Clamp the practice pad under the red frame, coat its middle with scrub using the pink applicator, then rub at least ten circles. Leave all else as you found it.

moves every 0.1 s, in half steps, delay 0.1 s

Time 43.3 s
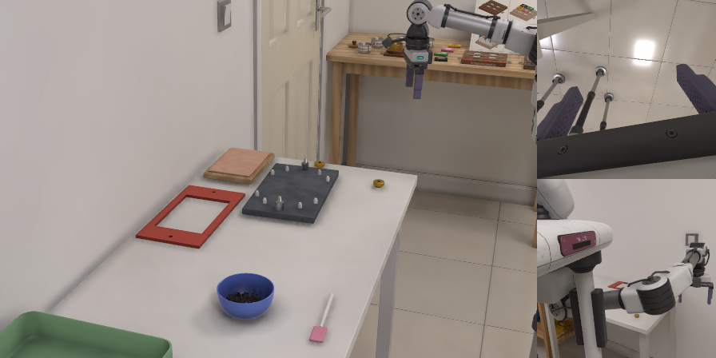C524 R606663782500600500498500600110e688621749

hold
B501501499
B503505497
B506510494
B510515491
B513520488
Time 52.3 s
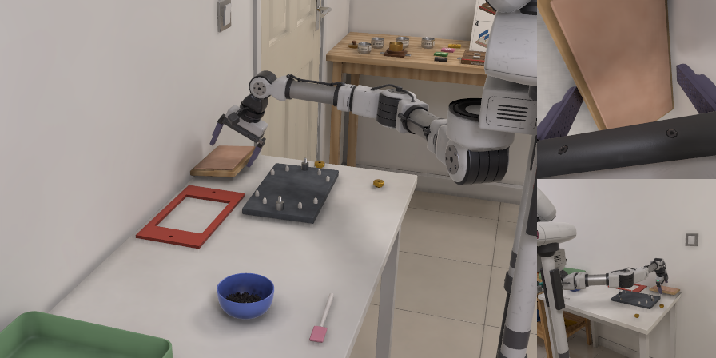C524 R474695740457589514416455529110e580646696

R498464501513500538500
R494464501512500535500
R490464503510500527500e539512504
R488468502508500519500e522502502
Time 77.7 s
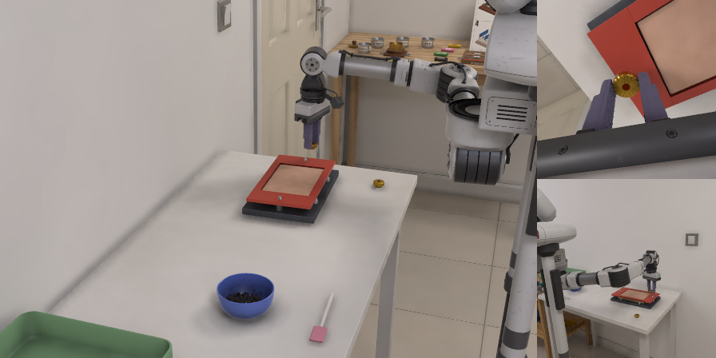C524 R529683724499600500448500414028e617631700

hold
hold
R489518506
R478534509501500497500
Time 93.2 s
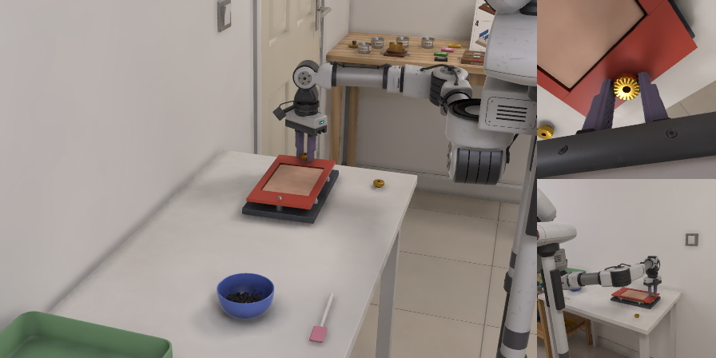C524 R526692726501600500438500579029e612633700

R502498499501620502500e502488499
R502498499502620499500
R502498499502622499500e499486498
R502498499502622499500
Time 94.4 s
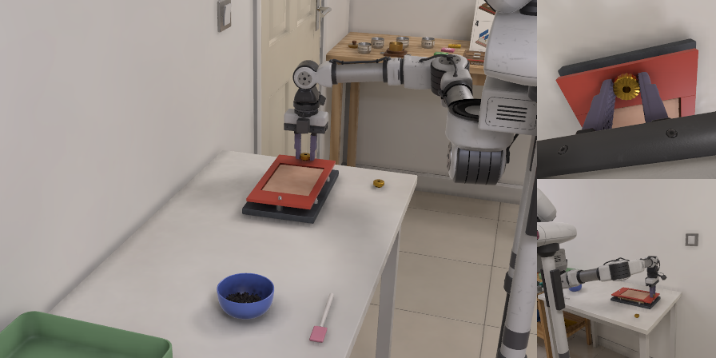C524 R526692726500600500593500463029e612626699

R499498498500622500500e497478495
R499498498501620502500
R499498498501612502500e497476495
R499498498500572500500
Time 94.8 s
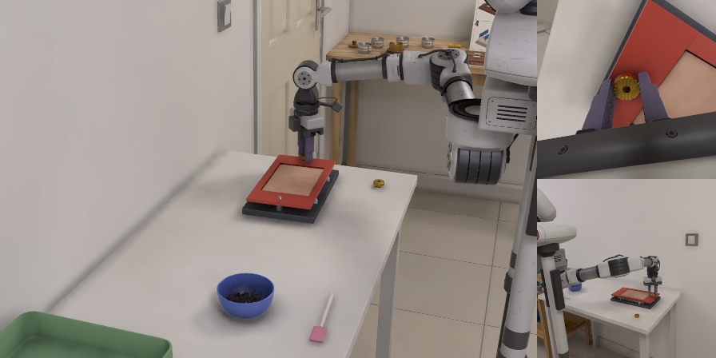C524 R526692726500600500532500405029e611622698

R499498498500528500500
hold
hold
R499498498500498500510
hold
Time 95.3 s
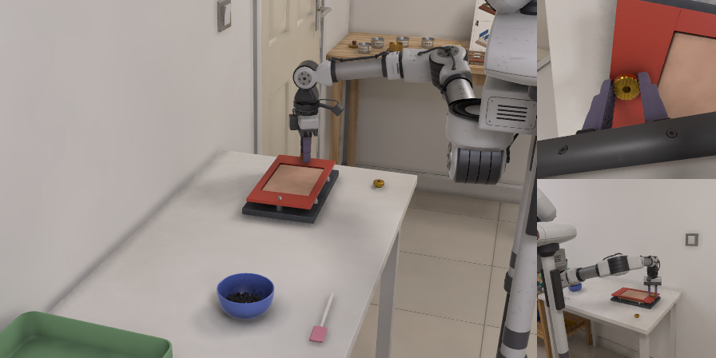C524 R526692726500600500510500401029e611620698

hold
hold
R501500502500492500500
R501500502500452500500
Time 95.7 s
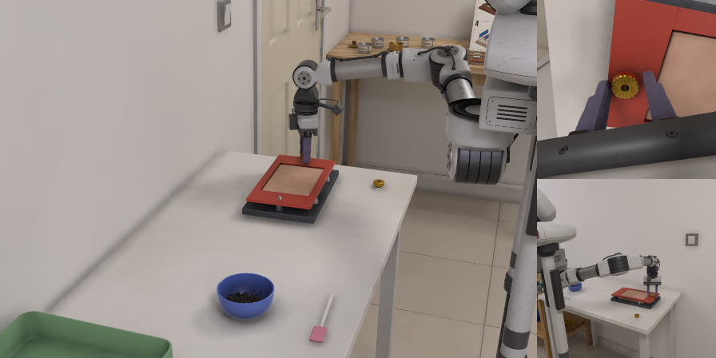C524 R526692725500600500511500401039e611620698

R501500502500410500500e502514504
R500500500500388500500
R500500500500382500500e506518503
R502502499500382500500
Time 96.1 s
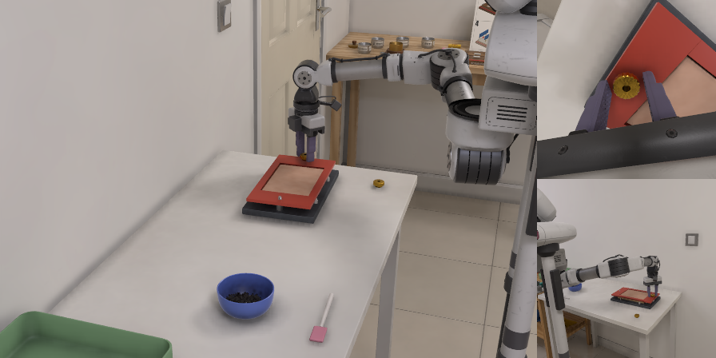C524 R526692726500600500560500420039e611622698

R500500500500382500500e504514503
R500500500500382500500
R500500500500382500500e497514504
R500500500499382498500
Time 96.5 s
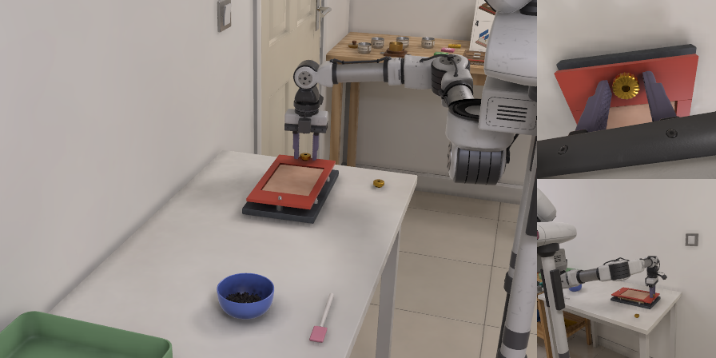C524 R526692726500600500600500493039e612626699

R500500500499382498500e501514502
R500500500500382500500
R500500500500382500500e503508501
R500500500500382500500
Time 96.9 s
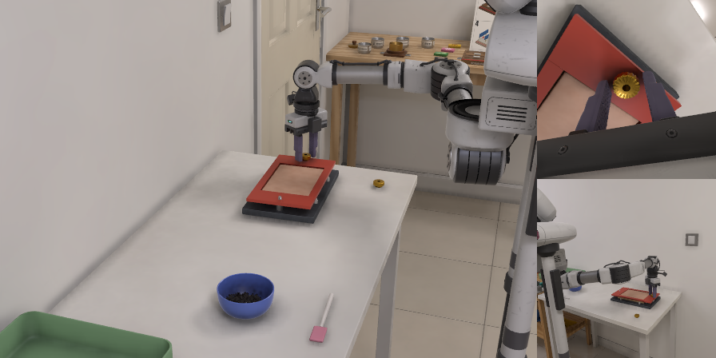C524 R526692726500600500571500571039e612630700

R500500500500382500500e503508501
R500502500500382500500
R500500500500382500500e496508502
R500500500499382498500
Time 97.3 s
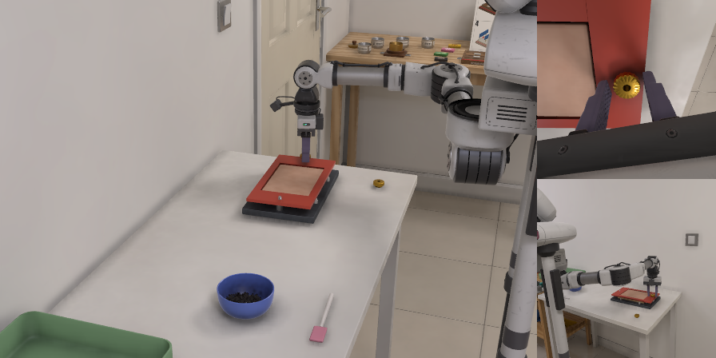C524 R526692726500600500493500600039e613632700

R500500500500382500500e498504501
R500500500500382500500
R500500500500382500500e498506501
R500500500500382500500
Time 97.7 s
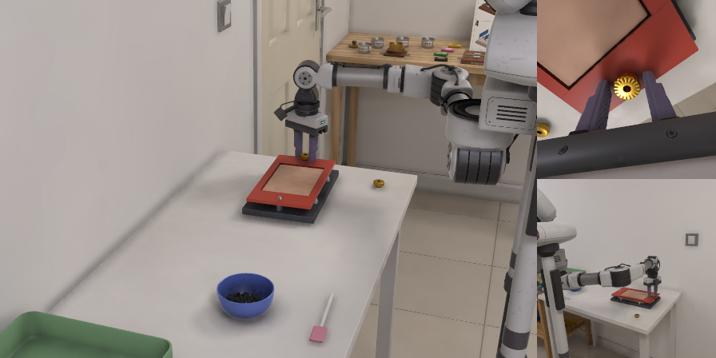C524 R526692726500600500420500561039e613633700

R500500500500382500500e498506501
R500500500500382500500
R500500500500382500500e498502501
R500502500500382500500
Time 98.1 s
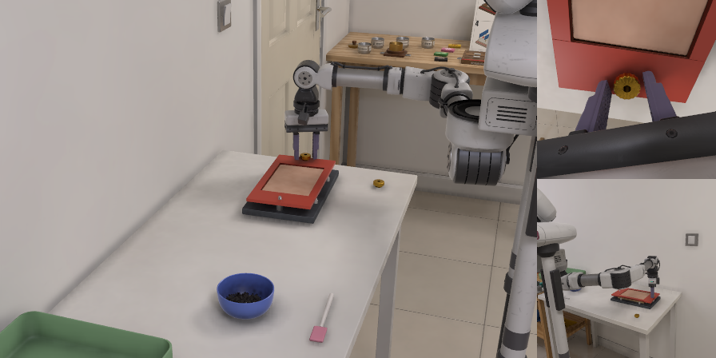C524 R526692726500600500402500480039e613635700

R500500500500390500462
R502500499500428500500e498502501
R500500500
R500500500500496500500
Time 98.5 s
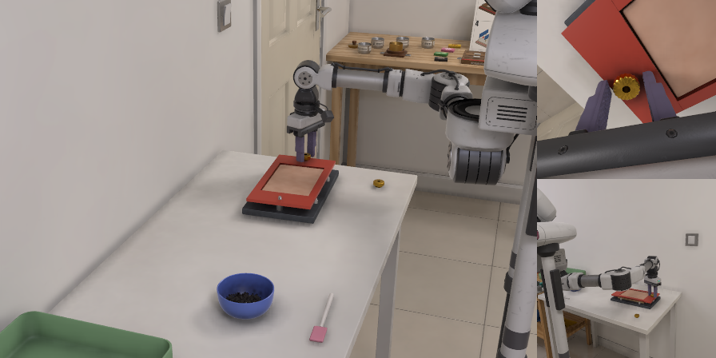C524 R526692725500600500440500420039e613637701

hold
hold
R500500500500508500500
R500500500500548500500
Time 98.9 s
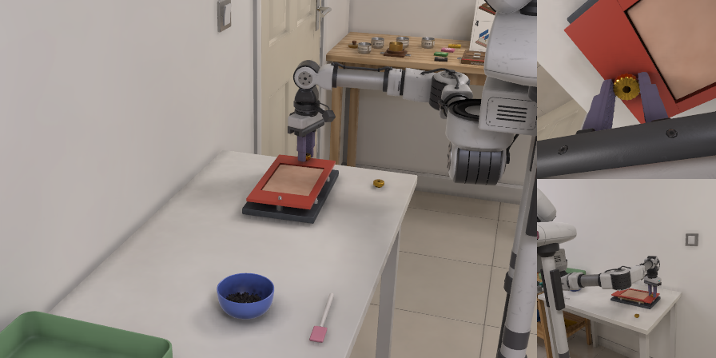C524 R526692726500600500442500419028e613636701

R500500500500590500500e502494499
R500500500500614500500
R500500500500618500500e502494499
R500500500500618500500
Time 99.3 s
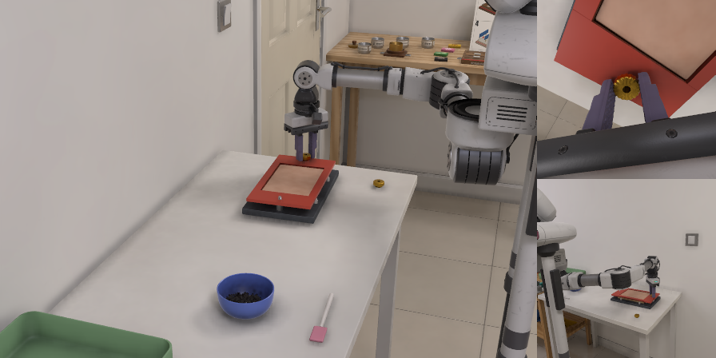C524 R526692725500600500408500460028e613635701

R500500500500618500500e504490498
R501500502502618499500
R501500502502618499500e504492498
R503500501502618499500e504490498
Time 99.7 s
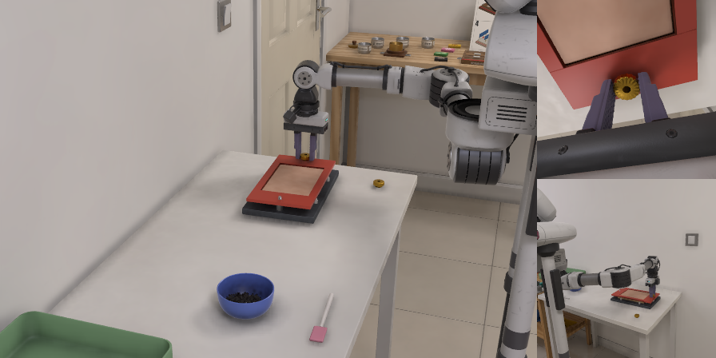C524 R526692725500600500410501543028e612634700

R503500501500618500500
R503500501500618500500e504490498
R502500499502620499500
R502500499502620499500e501482497
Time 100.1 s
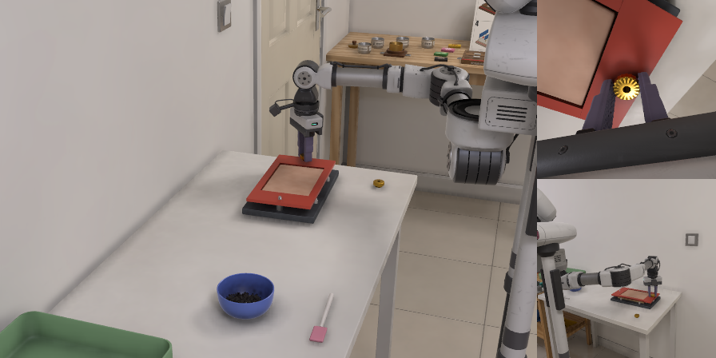C524 R526692726500600499473501596028e612633700

R502500499502618499500
R504500498500618500500e504488498
R504500498500618500500
R504500498500618500500e501484497
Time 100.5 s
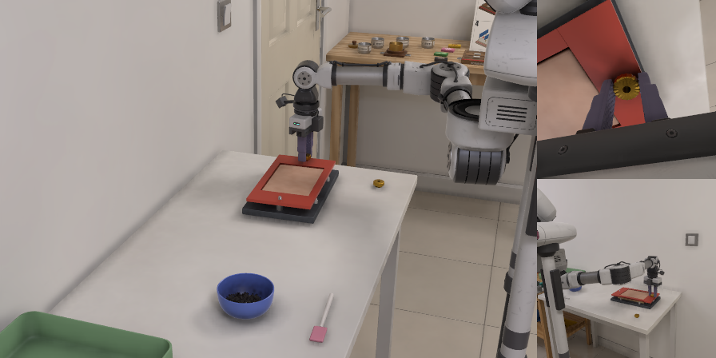C524 R526692726500600500555500583028e612630700

R502500499500618500500
R501500497500618500500e496482497
R501500497500618500500
R501500497500618500500e498482496
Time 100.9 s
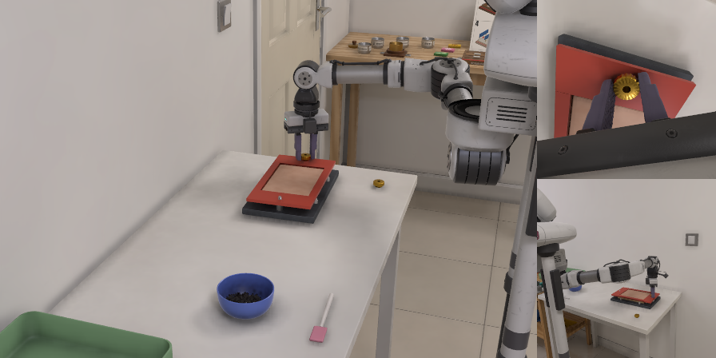C524 R526692726500600500599500513028e612627699

R501500497500618500500
R501500497500618500500e498482496
R499500498500618500500
R499500498500618500500e495480496
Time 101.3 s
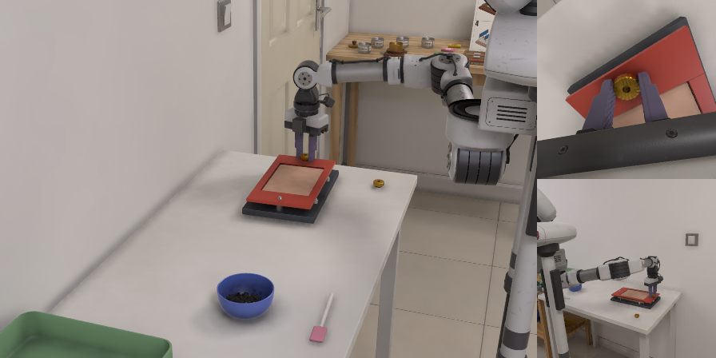C524 R526692726500600500575500434028e612624699

R499500498500610500500
R499500498501570502500
R499500498500528500500
hold
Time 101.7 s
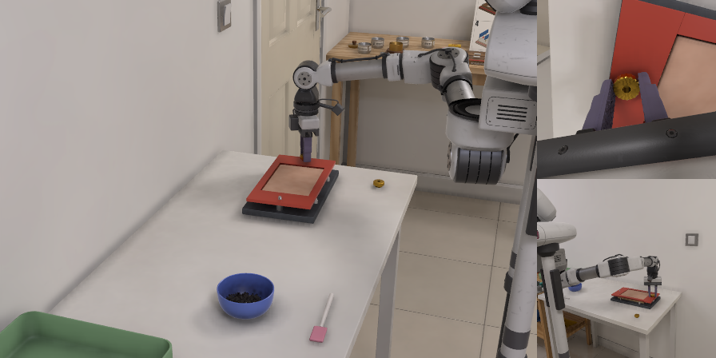C524 R526693726500600500513500401028e611621698

hold
R499500498500498500510
hold
hold
hold
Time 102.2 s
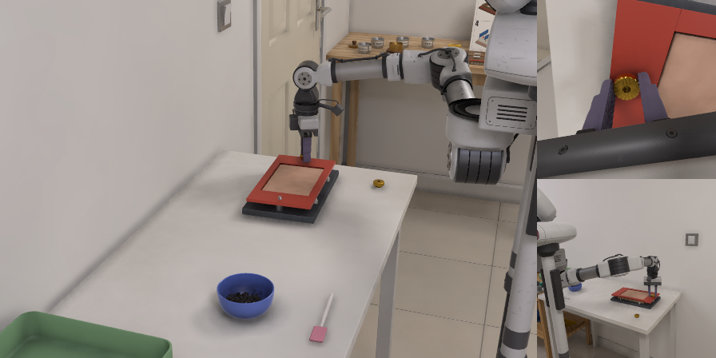C524 R526693726501600500511500401034e611621698

R500498500500492500500
R501498502500452500500e500500500
R501500502500406500500
R500500500500384500500e505518504
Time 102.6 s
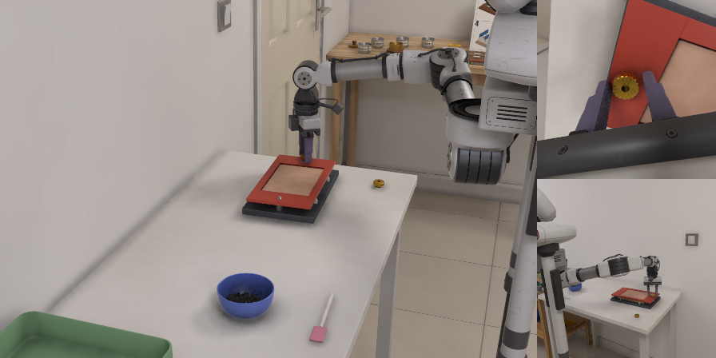C524 R526692726501600500533500406038e611621698

R500502500500380500500
R500500500500378500500e502516504
R500500500499378498500
R500500500499378498500e501514502
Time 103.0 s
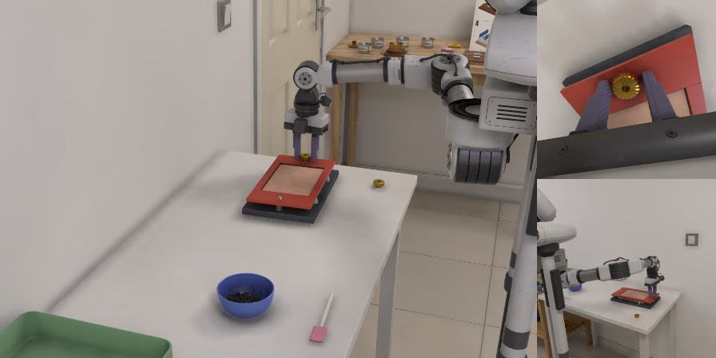C524 R526692726500600500594500465038e612625699

R500502500500378500500
R500500500500380500500e504514503
R500500500499380498500
R500500500499378498500e496508502
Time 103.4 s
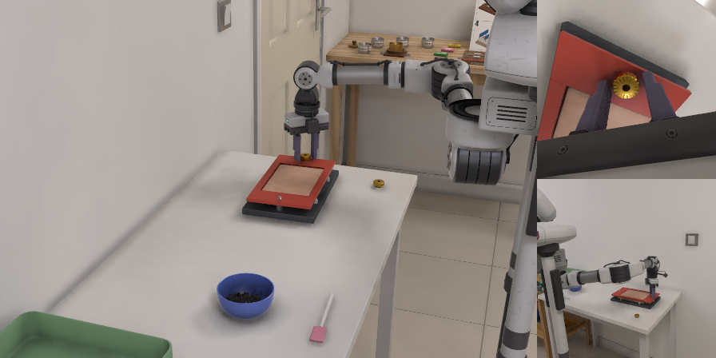C524 R526692726500600500587500549038e613629700

R500502500499378498500
R500500500500378500500e503508501
R500500500498378501500
R500500500500380500500e503508501
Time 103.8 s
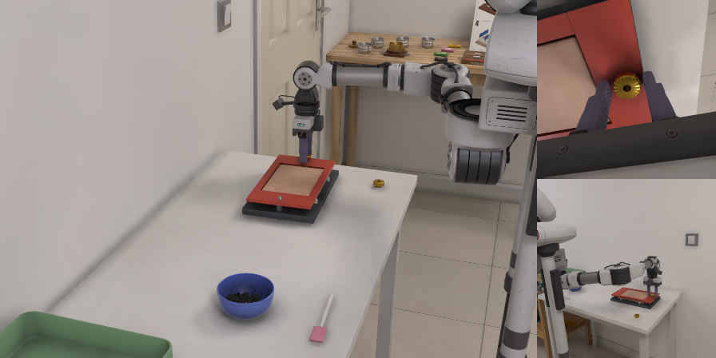C524 R526692725500600500517500599038e613631700

R500500500500380500500
R500500500500378500500e498506501
R500500500499378498500
R500500500500378500500e498506501
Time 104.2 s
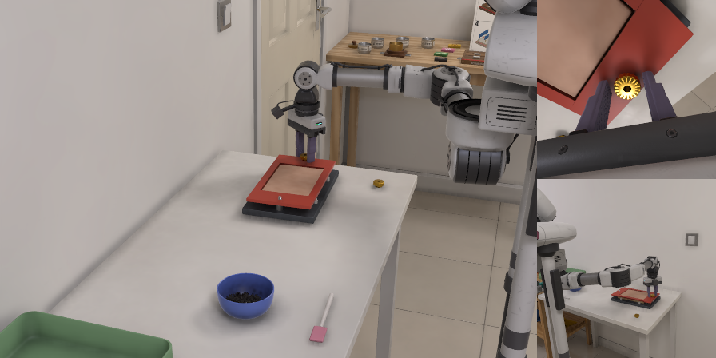C524 R526693726500600500435500576038e613633700

R500500500500378500500
R501500502500380500500e503508501
R500500500500388500462
R500500500500428500500
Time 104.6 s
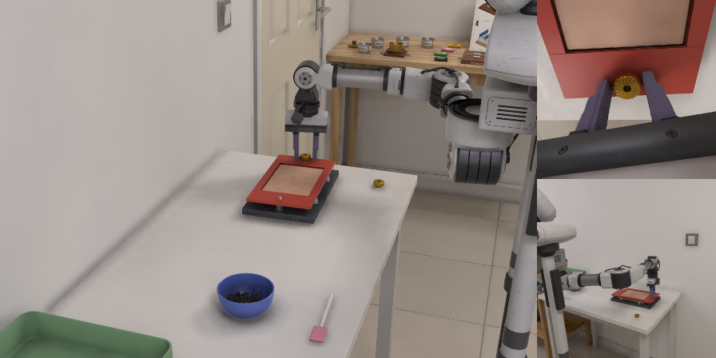C524 R526692726500600500400500500038e613635701

R500502500500470500500
R500500500
hold
hold
R502500499500510500500e502492499
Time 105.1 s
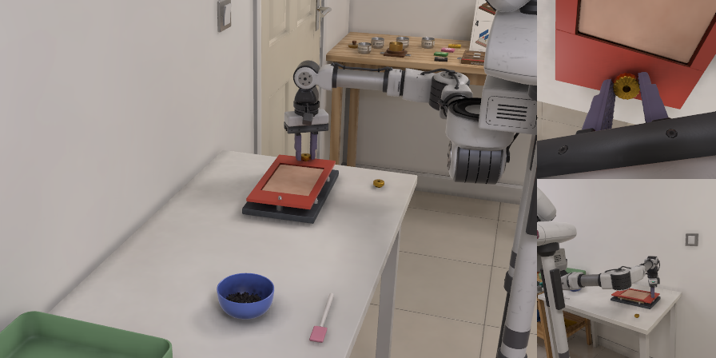C524 R526692726500600500403500477029e613636701

R502500499500550500500e502490499
R502500499500594500500
R502500499500616500500e502492499
R502500499500622500500
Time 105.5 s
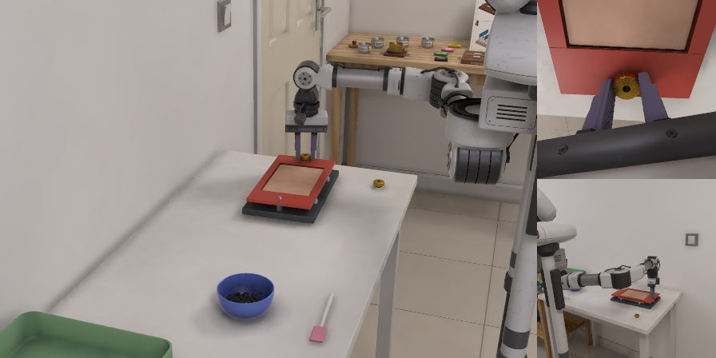C524 R526692726500600500401500511029e613635701

R502500499500624500500e497488499
R502500499500624500500
R502500499500622500500e497488499
R502500499500622500500
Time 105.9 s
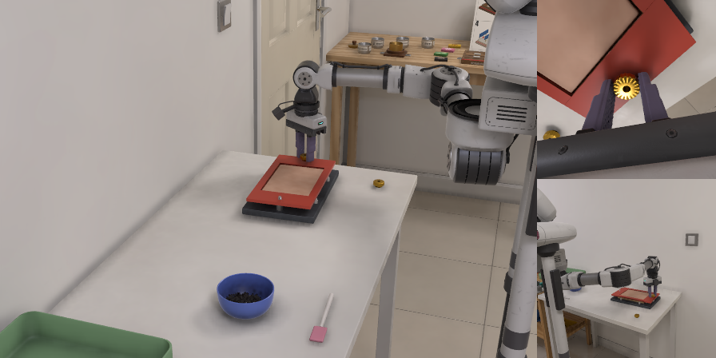C524 R526692726500600500445500583029e613633700

R502500499502624499500e504490498
R502500499502624499500e499486498
R502500499500622500500
R502500499500622500500e501484497
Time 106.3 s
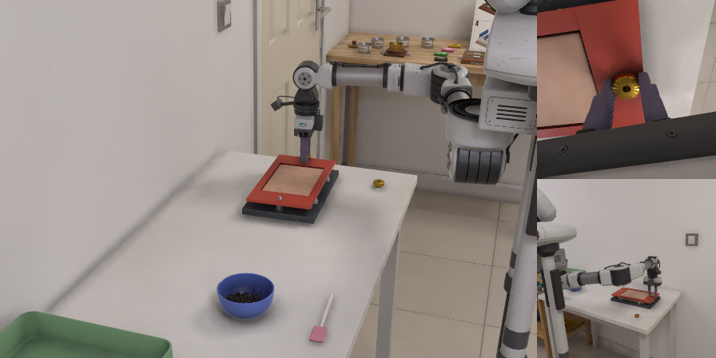C524 R526693726500600500529500596029e612631700

R502500499502622499500
R502500499502624499500
R502500499500624500500e499486498
R500500500500624500500
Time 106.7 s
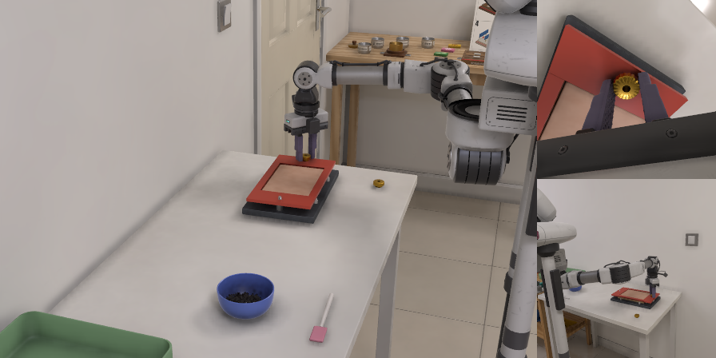C524 R526693726500600500592500540029e612629700

R500500500500624500500e498480496
R500500500500624500500
R500500500502624499500e495480496
R500500500502624499500
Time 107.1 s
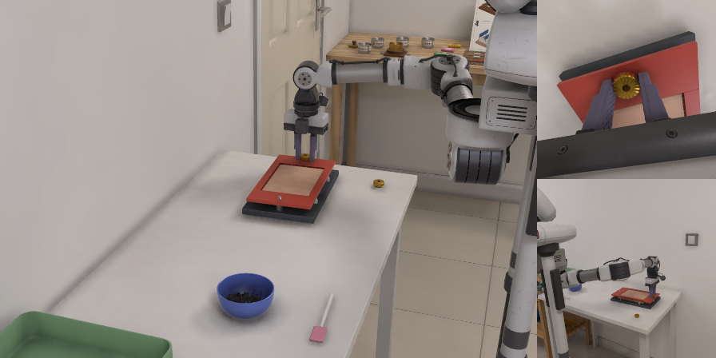C524 R526693725500600500589500455029e612626699

R502500499500624500500e497478495
R502500499500614500500
R502500499500576500500
hold
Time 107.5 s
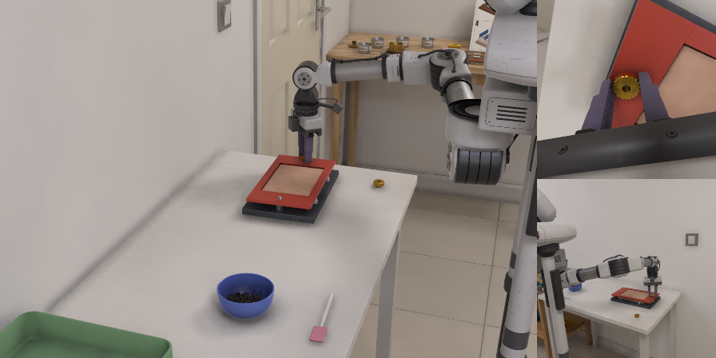C524 R526693726501600500524500403029e611622698

R500500500500506500500
hold
R499500498500502500516
hold
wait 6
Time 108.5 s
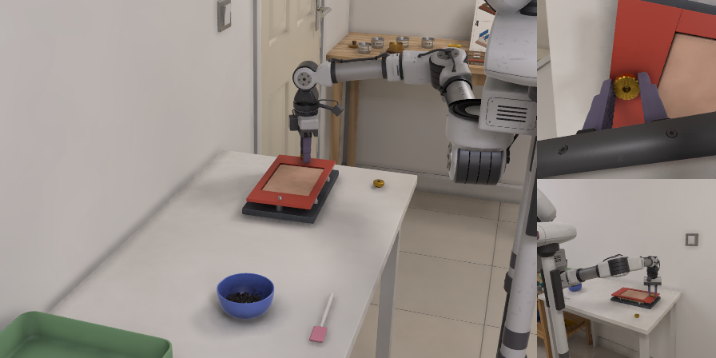C524 R526693726501600500512500401028e611621698

hold
hold
hold
hold
R503472501
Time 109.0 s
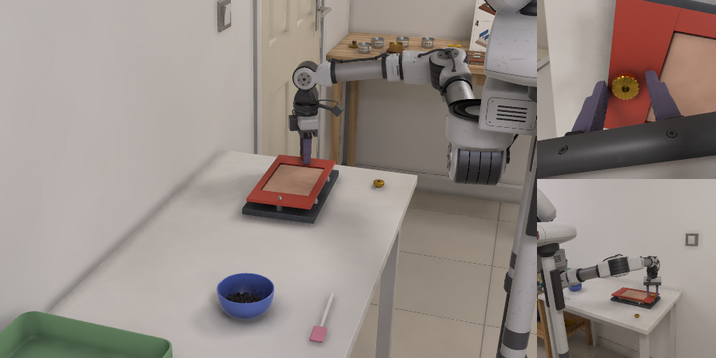C524 R526693725501600500511500401044e611621698

R506448499500496500500
R518444495500480500500e520472491
R533460489500458500500e534478491
R551480485500432500500e554490492
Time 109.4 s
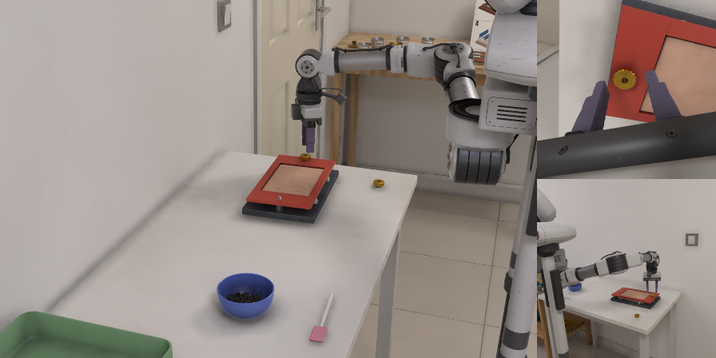C524 R528684725500600500521500402044e613618697

R562496481500412500500e567508494
R570504479499402498500e573516493
R572508478499402498500e573516488
R572508478497402499500e573514484
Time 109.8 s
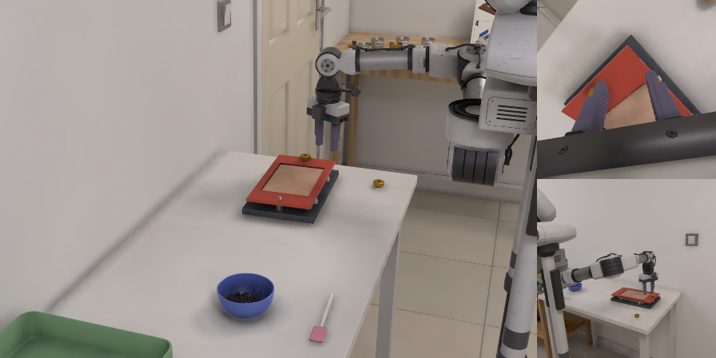C524 R542683721500600501575500433044e626618695

R575508479497402499500e574518481
R575508479499400498500e573520480
R574508477499400498500e571522476
R570508479499402498500e567522473
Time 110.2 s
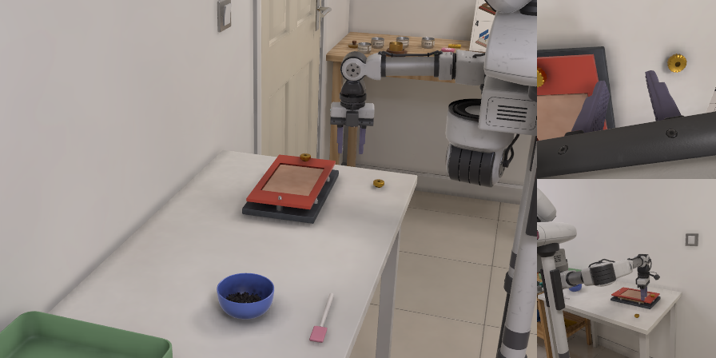C524 R557684716500600500600500499044e642621691

R568508480499408498500e564520471
R560506482499420498500e556520473
R549506485499432498500e546516476
R535504488498450501500e531512481
